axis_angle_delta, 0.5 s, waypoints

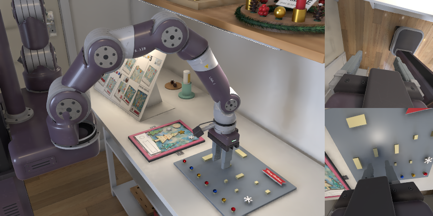R 475 -309 830, 0 2 -100, 0 -100 -2, 36. L 110 447 901, 0 -1 -100, 0 -100 1, 94. Base. Camera -91 -960 1495, 42 77 -48, 87 -49 -3

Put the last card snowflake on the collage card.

right position: -1.8 -15.4 -0.2; rotation: -0.75 -0.66 -0.01 0.7
left position: 0.0 -0.1 0.0
base: 0.0 0.0 0.0
